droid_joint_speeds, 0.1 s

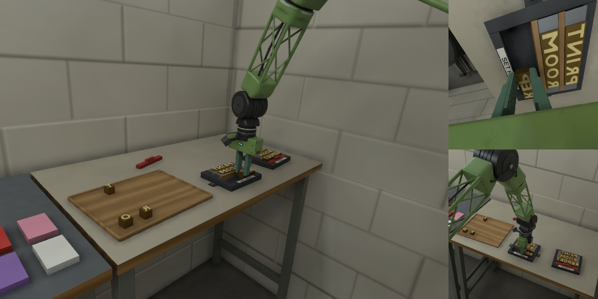R joints 13 58 95 0 27 -102, 899 -188 28, 0 0 -100, 100 -1 0, 24. Torso joints 816. Base. Camera 370 531 395, 62 -72 -30, -74 -67 8

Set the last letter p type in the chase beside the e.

[0.01, 0.02, -0.01, 0.00, -0.02, -0.01, 0.88, 0.000, 0.000, 0.000, 0.00]
